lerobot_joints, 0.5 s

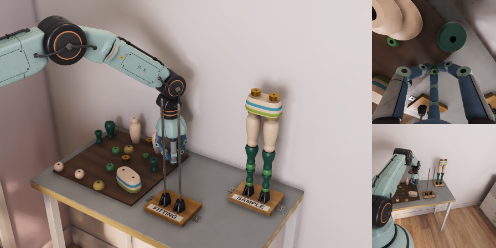R joints 16 65 57 2 51 52, 614 -189 778, 0 -1 -100, 35 -94 1, 14, tips 0 -14 146, 14 8 146, -13 8 146. Torso joints 291. Camera -302 -1070 1620, 65 58 -50, 66 -75 -1
{"j1.pos": 16.3, "j2.pos": 65.4, "j3.pos": 56.8, "j4.pos": 2.1, "j5.pos": 50.9, "j6.pos": 52.2, "grip.pos": 10, "thumb_x.pos": 0.0, "thumb_y.pos": -14.4, "thumb_z.pos": 146.0, "index_x.pos": 13.7, "index_y.pos": 7.8, "index_z.pos": 145.8, "middle_x.pos": -13.4, "middle_y.pos": 7.6, "middle_z.pos": 146.1, "t1.pos": 290.6}

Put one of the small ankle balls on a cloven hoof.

{"j1.pos": 19.3, "j2.pos": 51.4, "j3.pos": 67.7, "j4.pos": 2.6, "j5.pos": 54.1, "j6.pos": 49.8, "grip.pos": 0, "thumb_x.pos": 0.0, "thumb_y.pos": -2.0, "thumb_z.pos": 139.8, "index_x.pos": -1.2, "index_y.pos": -0.2, "index_z.pos": 136.9, "middle_x.pos": 2.6, "middle_y.pos": -1.4, "middle_z.pos": 136.5, "t1.pos": 290.7}
